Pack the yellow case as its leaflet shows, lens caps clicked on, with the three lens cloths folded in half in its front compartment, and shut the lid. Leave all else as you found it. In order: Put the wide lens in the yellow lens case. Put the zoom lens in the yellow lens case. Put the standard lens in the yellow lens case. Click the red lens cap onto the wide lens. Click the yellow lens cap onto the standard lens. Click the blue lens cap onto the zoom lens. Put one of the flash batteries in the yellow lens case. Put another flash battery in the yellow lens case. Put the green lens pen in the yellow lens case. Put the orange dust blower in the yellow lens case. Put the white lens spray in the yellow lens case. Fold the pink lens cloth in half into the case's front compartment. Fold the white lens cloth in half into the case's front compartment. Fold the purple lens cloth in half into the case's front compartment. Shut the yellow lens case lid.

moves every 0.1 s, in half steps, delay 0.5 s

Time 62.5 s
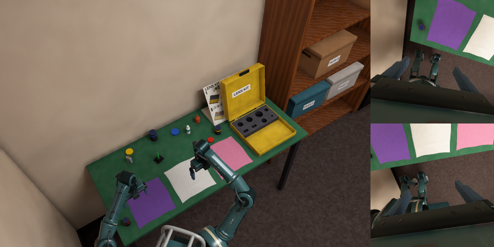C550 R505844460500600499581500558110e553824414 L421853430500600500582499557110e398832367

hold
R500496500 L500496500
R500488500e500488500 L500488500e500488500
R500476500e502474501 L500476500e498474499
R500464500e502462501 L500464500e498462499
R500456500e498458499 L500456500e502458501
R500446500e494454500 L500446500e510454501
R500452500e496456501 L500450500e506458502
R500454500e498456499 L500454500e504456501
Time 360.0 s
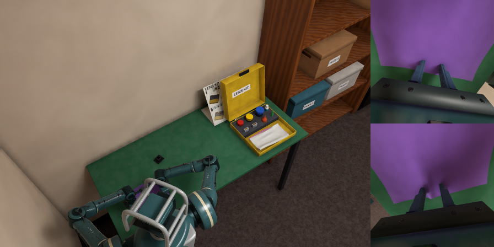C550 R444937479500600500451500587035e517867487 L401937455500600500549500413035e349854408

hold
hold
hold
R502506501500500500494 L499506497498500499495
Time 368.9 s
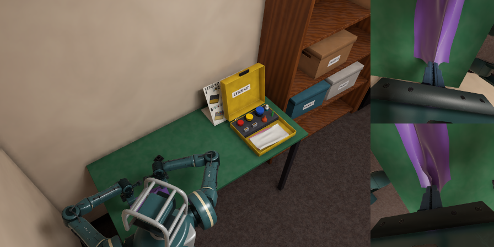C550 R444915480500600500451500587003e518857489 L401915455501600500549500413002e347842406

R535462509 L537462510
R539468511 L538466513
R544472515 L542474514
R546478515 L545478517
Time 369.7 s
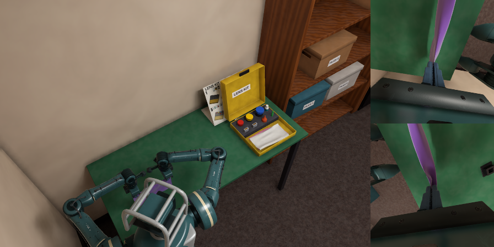C550 R452896482500600500451500587003e528848487 L410896458500600500549500413002e352832411

L506498502
R502500501
hold
hold
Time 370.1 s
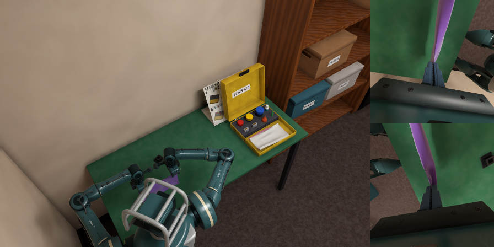C550 R463891485500600500451500587003e537847484 L420892461500600500549499413002e359831416

hold
B500499500
B500497500
B500496500
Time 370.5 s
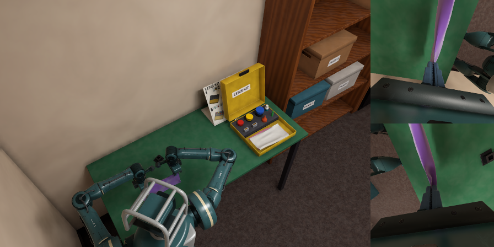C550 R465891486500600500451500587003e539846483 L422891462501600500549500413002e361830418

B500494500
B500492500
B500490500
B500489500
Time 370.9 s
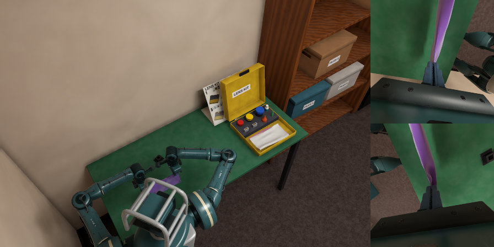C550 R465891486500600500451500587003e539846483 L422891462501600500549500413002e361830418

B500488500
B500486500
B500484500
B500482500
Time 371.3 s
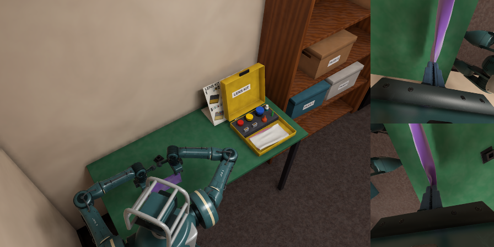C550 R467891487500600500451500587003e541846485 L424891463501600500549500413002e363830419

B500481500
B500480500
B500478500
B500476500
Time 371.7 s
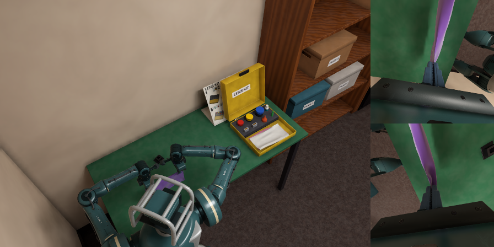C550 R471891490500600500451500587003e546846487 L429891466501600500549500413002e368830422

B500475500
B500474500
B500473500
B500471500
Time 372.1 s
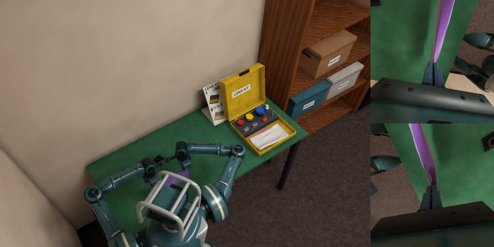C550 R479891494500600500451500587003e553846491 L436891470501600500549500413002e375830426

B500470500
B499469500
B499468500
B500466500
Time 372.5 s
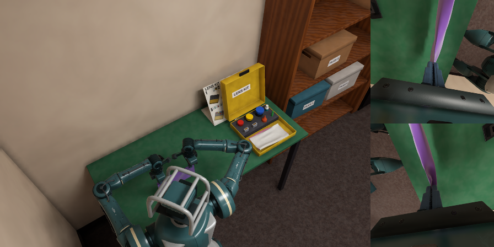C550 R488891499500600500451500587003e562846497 L446891475501600500549500413002e384830431

B500465500
B500465500
B500465500
B500464500
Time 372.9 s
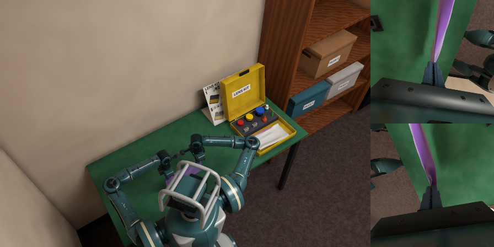C550 R499891506500600500451500587003e574846503 L457891482501600500549499413002e396830437

B500462500
B500461500
B500461500
B500461500
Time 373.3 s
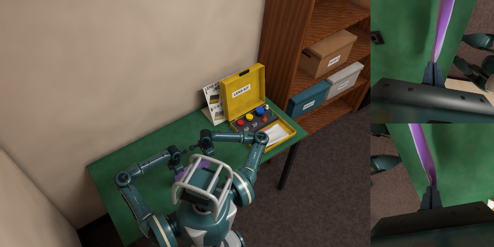C550 R513891513500600500451500587003e587846510 L470891489501600500549499413002e409830445

B500461500
B500461500
B500459500
B500459500
